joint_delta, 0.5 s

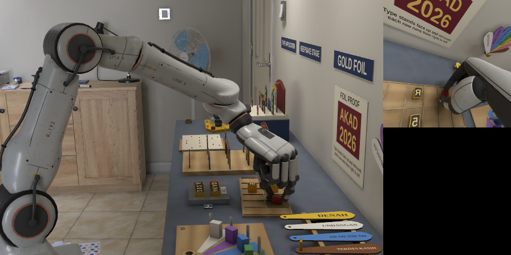R joints -14 17 100 -63 63 74, 678 26 835, 4 -4 -100, 62 -78 6, 5, tips 22 48 176, 22 87 178, 9 62 102, -14 57 91, -30 56 82. Torso joints 320. Base. Camera 86 -990 1298, 33 92 -23, 94 -34 -3

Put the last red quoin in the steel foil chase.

R500492489505516478495t502525492i504475491m500500491r500501492l500502493
